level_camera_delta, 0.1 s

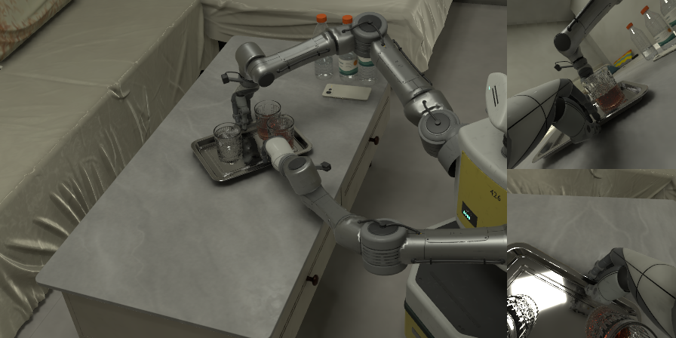R -156 1276 1827, 6 89 -46, -38 45 81, 0, tips 19 50 132, 25 67 135, 6 66 135, -12 67 130. L -69 1275 1656, -27 79 56, 33 62 -71, 4, tips 16 -34 134, 25 -54 134, 6 -55 133, -11 -53 130. Camera 1754, -6 62 78, 99 10 0

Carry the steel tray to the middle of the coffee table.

R500503499500500500500t496518491i498484494m500493497r500498499 L500503500500500499496t499470488i496511495m500506497r500503498
